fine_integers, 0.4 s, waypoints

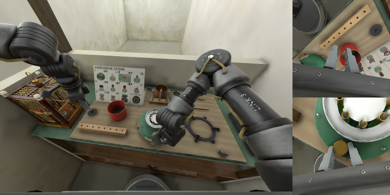R 376 -58 90, 36 23 -91, 54 -84 0, 33. L 439 289 285, 0 0 -100, 87 49 -1, 20. Base. Head 0 45. Camera 132 -2 650, 70 0 -71, 0 -100 0
37638,-5838,9013,-28340,-8210,-6306,3285,43857,28943,28475,-15911,-27056,69,1958,0,0,0,-20,7886

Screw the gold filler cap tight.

37579,-5418,9002,-30848,1089,-6828,75,43836,29069,28436,-15912,-27058,81,1958,-2,0,-2,-20,7886
